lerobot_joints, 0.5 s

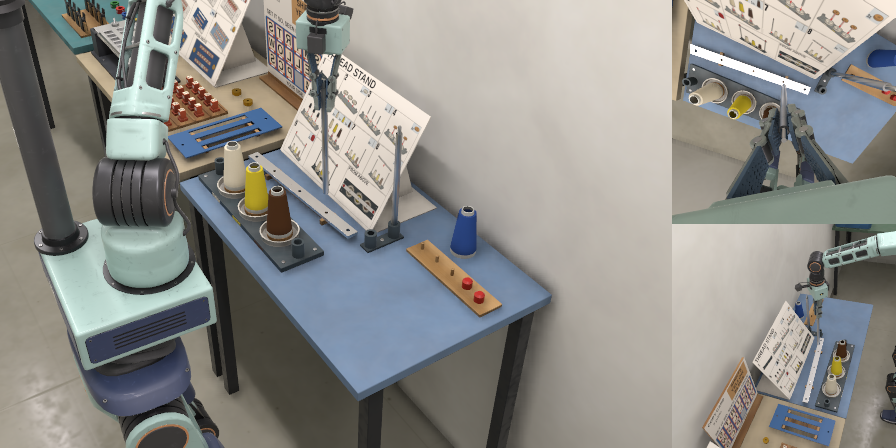R joints -59 41 -45 81 29 70 -31, 512 287 320, 0 -1 -100, 68 -73 1, 13. Torso joints 437. Base. Camera -187 -1024 1151, 38 69 -62, 87 -49 0
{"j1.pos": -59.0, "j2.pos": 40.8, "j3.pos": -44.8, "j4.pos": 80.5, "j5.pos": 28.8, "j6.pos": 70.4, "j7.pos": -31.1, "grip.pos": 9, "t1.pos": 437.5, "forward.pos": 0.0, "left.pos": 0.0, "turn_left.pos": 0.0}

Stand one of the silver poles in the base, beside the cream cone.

{"j1.pos": -64.6, "j2.pos": 47.6, "j3.pos": -42.7, "j4.pos": 66.3, "j5.pos": 30.8, "j6.pos": 76.8, "j7.pos": -17.7, "grip.pos": 0, "t1.pos": 436.0, "forward.pos": 0.0, "left.pos": -0.1, "turn_left.pos": 0.0}
